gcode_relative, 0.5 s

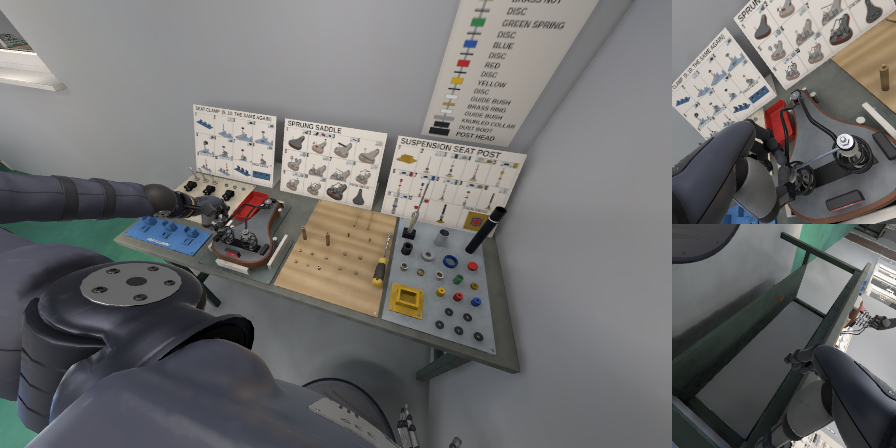R 229 -164 702, 95 -2 -30, -5 98 -22, 96, tips 15 -12 123, 21 106 124, 4 106 125, -13 107 122, -28 104 102. L 323 586 921, 0 1 -100, -94 -34 0, 0, tips 18 -38 105, 19 -55 107, 6 -44 68, -10 -41 60, -21 -39 54. Head 32 49. Camera 117 41 1448, 56 35 -75, 52 -85 0

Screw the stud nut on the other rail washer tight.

T2 G91 G1 X-3.5 Y5.8 Z-0.3 A-0.6 B0.3 C15.7 S6.1
T2 M100 (thumb) 0.0 -0.1 1.1
T2 M100 (index) -1.7 -0.1 0.0
T2 M100 (middle) 0.0 0.6 4.3
T2 M100 (ring) 0.1 0.8 2.3
T2 M100 (little) -0.4 0.3 0.3
